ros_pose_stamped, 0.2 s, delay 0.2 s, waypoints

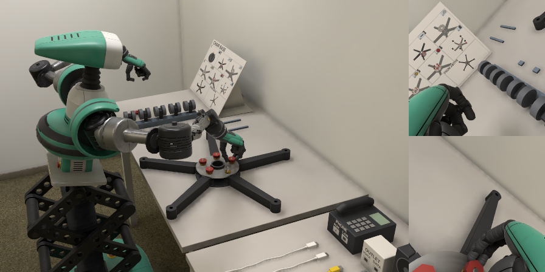R 545 -180 62, 0 3 -100, 100 4 0, 21, tips 14 28 124, 24 63 125, 6 65 125, -11 43 56, -22 42 51. L 356 462 183, 1 1 -100, -97 26 -1, 21, tips 17 -22 107, 17 -72 108, 7 -44 75, -9 -40 66, -22 -39 60. Base. Camera -85 -1573 954, 31 83 -46, 93 -37 -3
right_pose: {position: {x: 0.5445, y: -0.1802, z: 0.0620}, orientation: {x: -0.694, y: -0.719, z: -0.010, w: 0.013}}
right_gripper: {position: 0.0207}
right_thumb: {thumb_x: 0.0135, thumb_y: 0.0283, thumb_z: 0.1241}
right_index: {index_x: 0.0240, index_y: 0.0630, index_z: 0.1246}
right_middle: {middle_x: 0.0062, middle_y: 0.0652, middle_z: 0.1246}
right_ring: {ring_x: -0.0105, ring_y: 0.0426, ring_z: 0.0557}
right_little: {little_x: -0.0221, little_y: 0.0420, little_z: 0.0508}
left_pose: {position: {x: 0.3561, y: 0.4616, z: 0.1829}, orientation: {x: -0.610, y: 0.793, z: 0.000, w: 0.009}}
left_gripper: {position: 0.0210}
left_thumb: {thumb_x: 0.0170, thumb_y: -0.0218, thumb_z: 0.1068}
left_index: {index_x: 0.0169, index_y: -0.0716, index_z: 0.1079}
left_middle: {middle_x: 0.0066, middle_y: -0.0440, middle_z: 0.0748}
left_ring: {ring_x: -0.0095, ring_y: -0.0403, ring_z: 0.0657}
left_little: {little_x: -0.0216, little_y: -0.0391, little_z: 0.0598}
base: {forward: 0.0000, left: 0.0000, turn_left: 0.000}

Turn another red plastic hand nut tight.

right_pose: {position: {x: 0.5508, y: -0.1805, z: 0.0640}, orientation: {x: -0.942, y: -0.335, z: -0.013, w: 0.008}}
right_gripper: {position: 0.0058}
right_thumb: {thumb_x: 0.0184, thumb_y: 0.0544, thumb_z: 0.1151}
right_index: {index_x: 0.0217, index_y: 0.0542, index_z: 0.1210}
right_middle: {middle_x: 0.0060, middle_y: 0.0549, middle_z: 0.1204}
right_ring: {ring_x: -0.0107, ring_y: 0.0428, ring_z: 0.0555}
right_little: {little_x: -0.0215, little_y: 0.0415, little_z: 0.0512}
left_pose: {position: {x: 0.3557, y: 0.4628, z: 0.1825}, orientation: {x: -0.611, y: 0.792, z: 0.001, w: 0.006}}
left_thumb: {thumb_x: 0.0165, thumb_y: -0.0224, thumb_z: 0.1072}
left_index: {index_x: 0.0167, index_y: -0.0710, index_z: 0.1077}
left_middle: {middle_x: 0.0065, middle_y: -0.0435, middle_z: 0.0736}
left_ring: {ring_x: -0.0095, ring_y: -0.0393, ring_z: 0.0644}
left_little: {little_x: -0.0213, little_y: -0.0392, little_z: 0.0592}
base: {forward: -0.0002, left: 0.0002, turn_left: 0.000}
